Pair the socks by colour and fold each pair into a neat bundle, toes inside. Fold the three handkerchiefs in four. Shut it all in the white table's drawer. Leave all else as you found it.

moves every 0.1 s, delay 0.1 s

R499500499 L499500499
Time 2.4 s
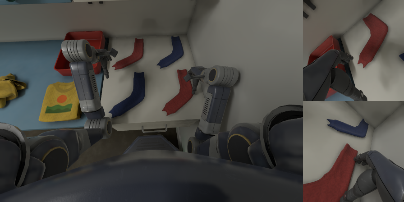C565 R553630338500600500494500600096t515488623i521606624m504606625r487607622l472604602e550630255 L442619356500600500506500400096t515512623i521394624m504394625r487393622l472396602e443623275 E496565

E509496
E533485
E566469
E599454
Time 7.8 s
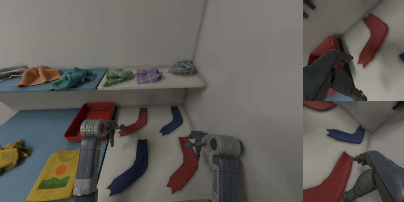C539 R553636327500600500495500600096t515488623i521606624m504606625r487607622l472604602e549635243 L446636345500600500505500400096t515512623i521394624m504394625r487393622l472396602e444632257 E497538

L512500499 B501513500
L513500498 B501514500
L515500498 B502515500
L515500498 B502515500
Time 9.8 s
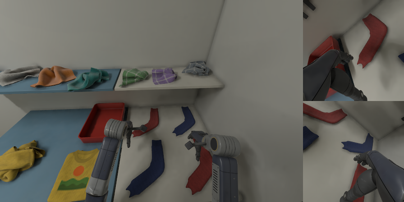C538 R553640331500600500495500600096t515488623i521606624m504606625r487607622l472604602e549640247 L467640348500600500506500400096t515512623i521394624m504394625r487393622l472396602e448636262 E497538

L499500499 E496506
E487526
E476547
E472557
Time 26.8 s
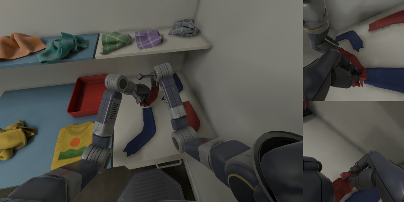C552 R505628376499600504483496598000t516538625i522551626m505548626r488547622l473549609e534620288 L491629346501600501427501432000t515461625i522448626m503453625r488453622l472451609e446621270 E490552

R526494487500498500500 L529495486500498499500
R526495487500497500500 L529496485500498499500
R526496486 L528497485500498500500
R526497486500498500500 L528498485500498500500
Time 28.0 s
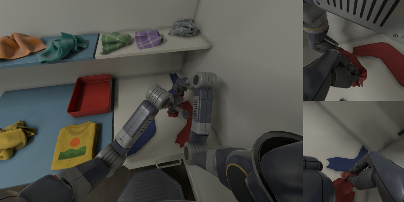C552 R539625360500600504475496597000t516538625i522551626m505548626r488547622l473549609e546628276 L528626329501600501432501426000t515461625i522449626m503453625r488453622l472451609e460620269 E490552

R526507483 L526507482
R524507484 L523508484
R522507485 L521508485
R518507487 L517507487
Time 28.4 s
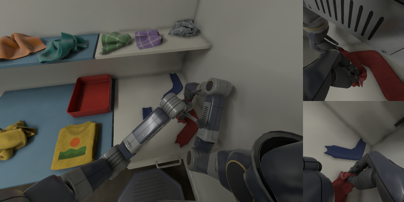C552 R552629352500600504475496597000t516538625i522551626m505548626r488547622l473549609e548630271 L541629321501600501433501426000t515461625i522449626m503453625r488453622l472451609e464620268 E490552

R513506490 L512505490
R506503494 L506503494
hold
hold
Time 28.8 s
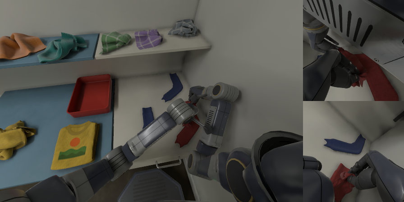C552 R557631349500600504475496597000t516538625i522551626m505548626r488547622l473549609e549631267 L546631318501600501433502426000t515461625i522449626m503453625r488453622l472451609e467620267 E490552

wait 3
R500502498 L500502498
R500505497 L500506496
R501508495 L500509494
R501509493 L501509493
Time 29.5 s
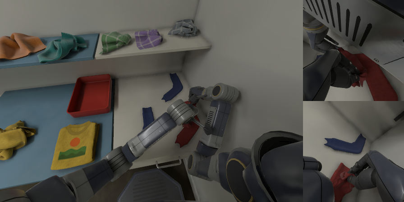C552 R557632348500600504475496597000t516538625i522551626m505548626r488547622l473549609e549631266 L546632317501600501433502426000t515461625i522449626m503453625r488453622l472451609e466620266 E490552

R501509490 L501509491
R500509489 L500509489
R500509487 L499508487
R500509487 L499508487
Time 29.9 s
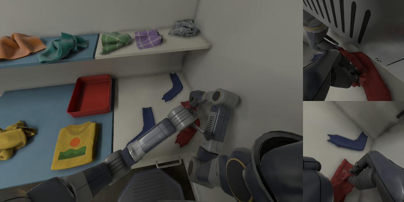C552 R558636345500600504475496597000t516538625i522551626m505548626r488547622l473549609e548632260 L546637314501600501433501426000t515461625i522449626m503453625r488453622l472451609e465622263 E490552

R499509489 L500510488
R499510490 L500510489
R500510491 L499511491
R500510492 L499510493
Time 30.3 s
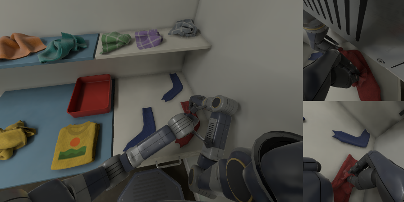C552 R557639343500600504476496597000t516538625i522551626m505548626r488547622l473549609e546632255 L546639312501600501432502427000t515461625i522449626m503453625r488453622l472451609e462623264 E490552

R499509494 L499509494
R499507495 L500507495
hold
L499501498
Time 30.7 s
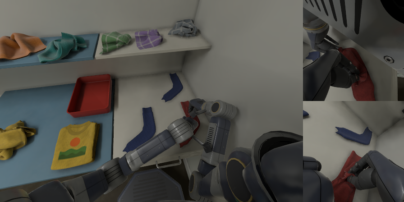C552 R558643340500600504476496597000t516538625i522551626m505548626r488547622l473549609e545632250 L546644309501600501432502427000t515461625i522449626m503453625r488453622l472451609e460624262 E490552

hold
hold
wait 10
R499502500t505541477i496476488m500487493 L498501498t506458476i496526486
R499503501t503529486i498487493m499497496r499508501l497507502 L498502497t504471486i497516493m501501498r499492501l498493502
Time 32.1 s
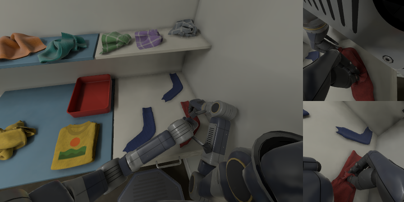C552 R558643340500600504476496597000t516538625i522551626m505548626r488547622l473549609e545632250 L546644309501600501432502427000t515461625i522448626m503453625r488453622l472451609e460624261 E490552

R499502501t500499498i499512501m499511499r499520502l496522502 L497501497t501500498i499491500m500482502r499479502l497482503
R499500502t499476500i499526501m499530502r499536501l499530501 L497501497t499526500i499474500m500466502r498470501l500469501
R498499502t499468500i498531499m500533500r500526500l502528498 L497500497t500535501i497470500m500468500r500473499l501475499
R498500502i499523499m500524500r501513498l503516498 L498499497t500531501i498474499m502478498r501484498l501483498
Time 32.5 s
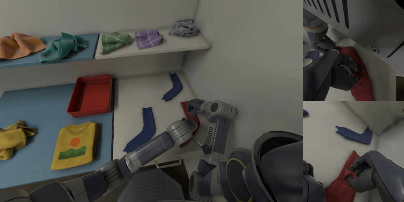C552 R557644341500600504476496597010t516536623i522561627m504560625r486566624l469569612e545632251 L545644308501600501432501427008t515462623i524441626m503437627r486434624l469433612e459625261 E490552

R499500501t500488500r501506498l502508498 L498500497t500513499i498487498m502487497r502491498l502492498
R499499501 L497500497t500502499i498495499m501497499l502495498
R499499502 L497500497t500499500i499500500m500501501l502497499
R498500502t500501500 L497500497
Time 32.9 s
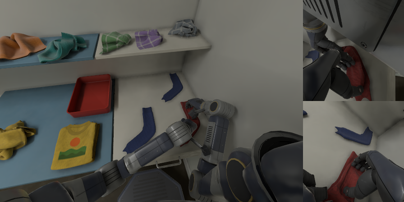C552 R558646340500600504475496597059t515509624i521583626m504583625r487583622l472586609e547633249 L545646305501600501433502426060t515490624i521416625m504414624r488416621l472415609e461627256 E490552

R498500502 L498500497
L498500497
R499500501 L497500497
R498500502 L497500497
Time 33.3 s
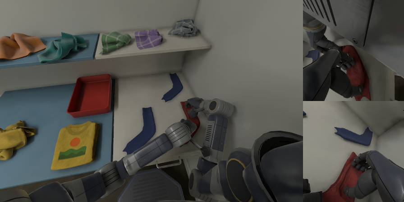C552 R557644343500600504476496597059t515510624i521583626m504583625r487584622l472586609e546632253 L543644306501600501432502427058t515490624i521417625m504416626r488416621l473414609e458626259 E490552

R498499502 L497500497
R499499501 L498500497
R499500501 L498500497
R498500502 L497500496
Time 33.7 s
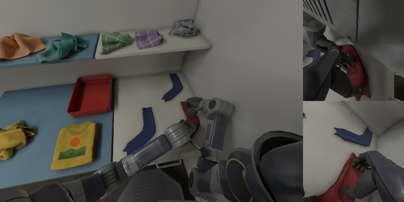C552 R557644345500600504476496597059t515510624i521583626m504583625r487584622l472586609e546632254 L543644306501600501432502427058t515490624i521417625m504416626r488416621l473414609e458626258 E490552

R498499502
R498499501 L498500497
R499500500
hold
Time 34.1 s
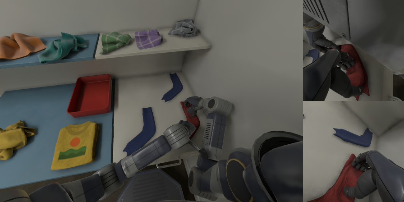C552 R556644346500600504476496597059t515510624i521584626m504583625r487584622l472586609e546632255 L542644305501600501432502427058t515490624i521417625m504416626r488416621l473414609e457627258 E490552

L499499499
hold
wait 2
R499492500 L499492500
R499485501 L499485501
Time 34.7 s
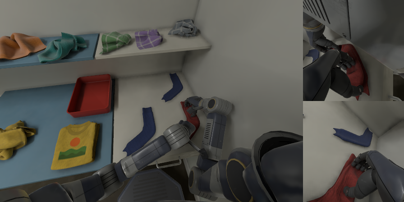C552 R556644346500600504476496597059t515510624i521584626m504583625r487584622l472586609e546632255 L542644305501600501432501427058t515490624i521417625m504416626r488416621l473414609e457627257 E490552

R498485503 L498486503
R498488506 L498489505
R496491512 L496492512
R495494518 L495495519
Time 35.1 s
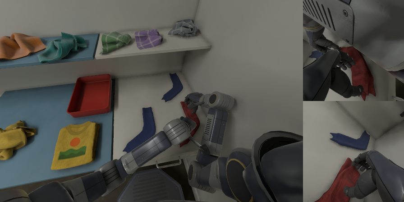C552 R556639346500600504475496597059t515510624i521584626m504583625r487584622l472586609e548633257 L542640305501600501433502426058t515490624i521417625m504416626r488416621l473414609e460627256 E490552

R494496524 L494496526
R493496529 L493496531
R492496532 L492497534
R492497534 L491498535
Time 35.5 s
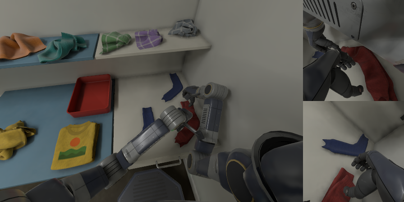C552 R553638358500600504475496597059t515510624i521584626m504583625r487584622l472586609e549631268 L540638317501600501433501426058t515490624i521417625m504416626r488416621l473414609e461624261 E490552

R492498534 L491498536501500500500
R492498534 L492498536
R493498533 L493499534
R493499531 L493500532
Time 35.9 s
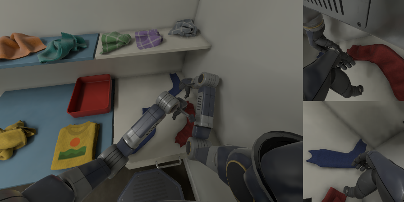C552 R550637374500600503475497597059t515510624i521584626m504583625r487584622l472586609e548626280 L536637333501600501433501426058t515490624i521417625m504416626r488416621l473414609e462620268 E490552

R494500529 L493500531
R495500529500501500500 L495500530500501500500
R496501529 L495501531
R496502529501501500500 L495503531501501499500
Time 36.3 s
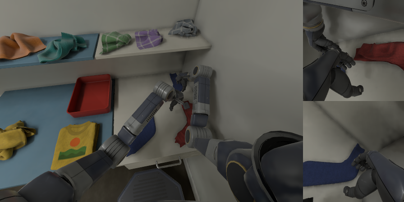C552 R548637388500600503475497597059t515510624i521584626m504583625r487584622l472586609e548620290 L534638348501600500432501427058t515490624i521417625m504416626r488416621l473414609e464615275 E490552

R496503529501501500500 L496504530501501499500
R495504528501501500500 L496504530
R496505527501501500500 L495505529
R496506526 L495506527500501500500
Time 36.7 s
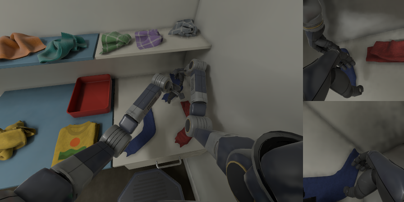C552 R546639401499600503476497597059t515510624i521584626m504584625r487584622l472586609e548613299 L533640362501600501431501427058t515490624i521417625m504416626r488416621l473414609e466607282 E490552

R496506523500501500500 L496506524
R497506519 L496506520
R497508514501501500500 L496508514
R497509509 L497509508
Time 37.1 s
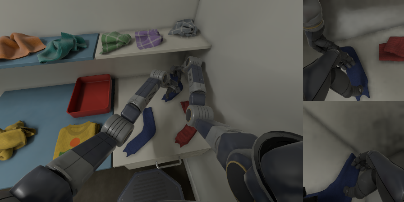C553 R542643411499600502478498597059t515510624i521584626m504584625r487584622l472586609e545605308 L528643373501600500430501428058t515490624i521417625m504416626r488416621l473414609e465598290 E490552

R498505504 L498506502
hold
hold
hold
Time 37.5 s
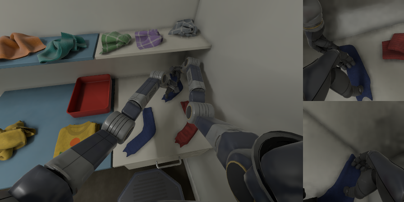C553 R542646414499600503478497598059t515510624i521584626m504584625r487584622l472586609e545602310 L528646376501600500430501428058t515490624i521417625m504416626r488416621l473414609e466596291 E490552

hold
R498501497 L498500498
R497503497
R497504498 L499500497
R497504498 L499500497
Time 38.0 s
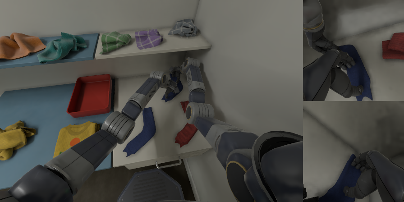C552 R544646413499600503478497597059t515510624i521584626m504584625r487584622l472586609e548602309 L531646375501600500431501428058t515490624i521417625m504416626r488416621l473414609e470595290 E490552

R498503498 L499501497
hold
R499503497 L498501497
hold
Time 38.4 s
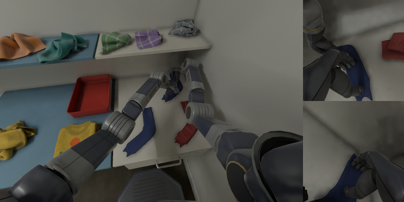C552 R544645416499600503480497598059t514510624i521584626m504583625r487584622l472586609e547601312 L531645378501600501429501429058t515490624i521417625m504416626r488416621l473414609e469593294 E490552

L498501498
hold
L499502497
hold
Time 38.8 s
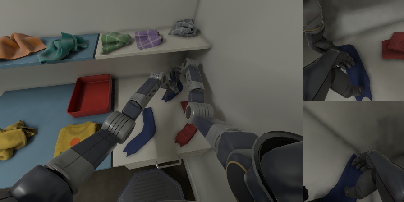C552 R544645416499600503479497598059t514510624i521584626m504584625r487584622l472586609e547601312 L531645378501600501429501429058t515490624i521417625m504417625r488416621l473414609e469593294 E490552

Rt502500501 L498502497
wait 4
R499504497t501503500i500495500m500495500r500495500l500495500 Lt500495500i500505500m500505500r500505500l500505500
R499504495 L499502498
R499503494i500495500m500495500r500495500l500495500 Lt500495500i500505500m500505500r500505500
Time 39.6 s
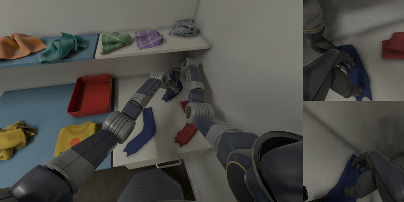C552 R544645416499600503479497598056t514511625i521581626m504581626r487582622l472583609e547600312 L531645378501600501429501429055t515489624i521419625m504419625r488418621l473417609e469593294 E490552

R499503494t501504500i500495500m500495500r500495500l500495500 L500503498t500495500i500505500m500505500r500505500l500504500
R499504494t501504500i500495500m500495500r500495500l500495500 Li500505500m500505500r500505500l500504500
R499504494t501504500i500495500m500495500r500495500l500495500 L499502498t500495500i500505500m500505500r500505500l500504500
R499504494t502504500i500494500m500495500r500495500l500495500 L499503498t500495500i500505500m500505500r500505500l500504500
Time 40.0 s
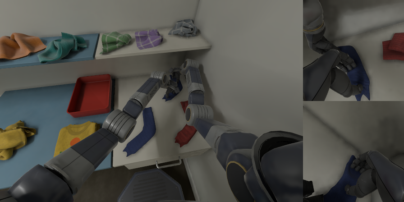C552 R544645415499600503479497598045t513516624i521575626m504575626r487575622l472577609e547602311 L532645379501600501429501429047t515486624i521425625m504424625r488424621l473422609e470592295 E490552

R499503494t502504500i500494500m500495500r500494500l500495500 L500503498t500495500i500505500m500505500r500505500l500504500
R499504494t502504500i500494500m500494500r500494500l500495500 Lt500495500i500505500m500505500r500504500l500504500
R499504494t502504500i500494500m500494500r500494500l500495500 L499503497t500495500i500505500m500505500r500504500l500504500
R499504494t502504500i500494500m500494500r500494500l500495500 L499503498t501495500i500505500m500505500r500504500l500505500
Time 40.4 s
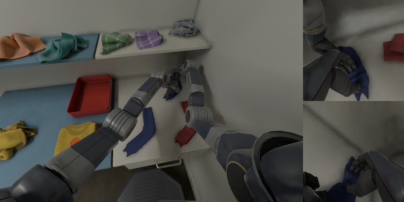C552 R545645414499600503480497598034t513520624i521569626m504569626r487569622l472571609e547604309 L532645380501600501429501429039t514483624i521429625m504429625r488430621l472426609e471590295 E490552

R499504494t501504501i500494500m500494500r500494500l500495500 L499503498t501494500i500505500m500505500r500504500l500505500
R499504494t501504501i500494500m500494500r500494500l500495500 L499503497t501494500i500506500m500505500r500504500l500505500
R498504494t501504501i500494500m500494500r500494500l500495500 L498503497t500494500i500506500m500505500r500504500l500505500
R498504494t502505500i500494500m500494500r500494500l500495500 L498503497t500494500i500506500m500506500r500504500l500505500
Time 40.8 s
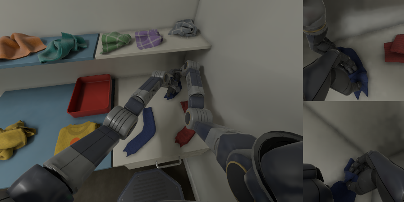C552 R545645412499600504480496598021t513526624i521562626m504562626r487562622l472565609e547605308 L533645380501600501429501429029t515479625i521435626m504435626r488434621l472432609e472588296 E490552

R499504494t502506500i500493500m500494500r500494500l500495500 L499503497t500494500i500506500m500506500r500504500l500506500
R499504494t502506500i500493500m500494500r500494500l501495500 L499503497t500494500i500507500m500506500r500504500l500506500
R499504494t502505500i500493499m500494499r500494500l501495500 L499503497t500493500i500507500m500506500r500504500l500506500
R499504494t501506500i500492498m500494499r500494499l500495500 Lt500493499i500507499m500506499r500504500l500506500
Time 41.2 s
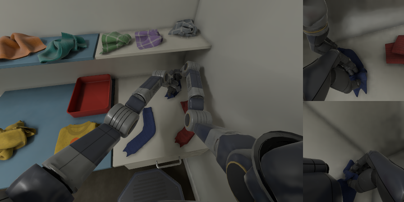C552 R544645411499600504480496598008t514532624i521554626m504555626r487554622l472559609e546607307 L534645381501600501429502429017t515473625i521442626m504441626r488439621l472439609e473585297 E490552

R499504494t501505500m500494500r500494499l500495500 L498503495t500493500i500508499m500506500r500504500l500506500
R498504495t501506500l500495500 L497502495t501494500i500507499m500506500r500504500l501506500
Rt501503499i499497499m501499499l500495500 Lt501494500i500506499m500505500r500504500l501506500
Rt503520493i498488495m501494496 Lt501493499m500506499r500504500
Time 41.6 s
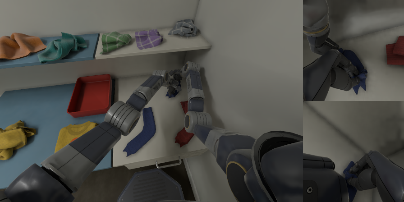C552 R544645409499600504480496598000t514535625i522550626m503550626r487547621l472552609e546608306 L534645382501600501429502429003t515467625i521449626m504449626r488445621l472447610e474583297 E490552

Rt505534484i497480491m501490494 Lt500492499i500504499r500505500
Rt507544476i497475487m501487493 Lt501488496i500505498m500503498r500507500
Rt507543476 Lt503472489i499514494m501507496
Lt506459479i497522489m501511494
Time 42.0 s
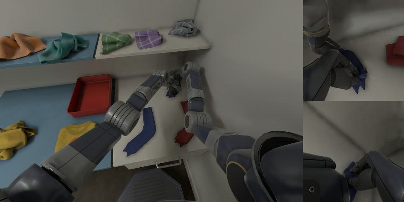C552 R544645409499600504480496598000t514536625i521550625m504549625r487547621l472549609e546608306 L534645382501600501429502429000t514465625i521450625m504451626r488451622l473451610e474582297 E490552

Lt507457476i498525487m501513493
hold
hold
hold
hold
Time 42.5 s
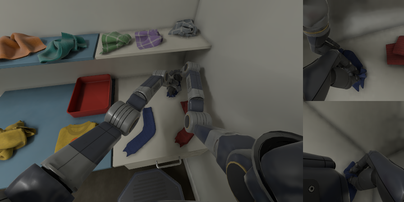C552 R544645409499600504480496598000t514537625i521550626m505549626r487547621l472549609e546608306 L534645382501600501429502429000t515462625i522450626m505451626r488454621l473451610e474583297 E490552

hold
R498498494 L495497492
R496493491 L493492488
R493487488 L491487485
R490483484 L490482482
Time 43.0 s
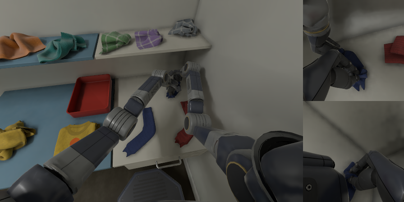C553 R539646405499600503478497598000t514537624i522550626m505549626r487547621l472549609e543612302 L529645377501600501430501428000t515462625i522450626m504452626r488454621l473451610e469591292 E490552

R488483481 L487482480
R486483480 L485483479
R484484479 L483485478
R482486478 L482486478
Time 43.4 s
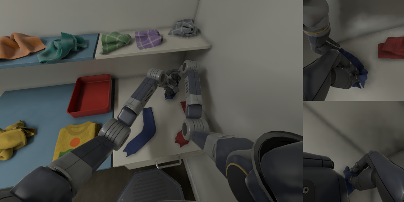C552 R538638397499600504478496597000t514537624i522550626m505549626r487547621l472549609e545615297 L528638369501600501431502428000t515462625i522450626m504452626r488454621l473451610e465602287 E490552

R481488478 L482488477
R481490478 L481490477
R481492478 L481492477500501500500
R482493478 L481494478
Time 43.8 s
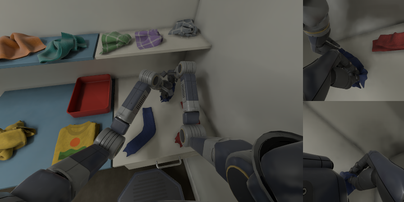C552 R529633387499600504478496597000t514537624i522550626m505549626r487547621l472549609e542619292 L519632358502600501431502428000t515462625i522450626m504452626r488454621l473451610e459611281 E490552

R482494477 L481495478
R481495477500501500500 L480495478
R480496477 L479495478499501500500
R481496477 L479496477
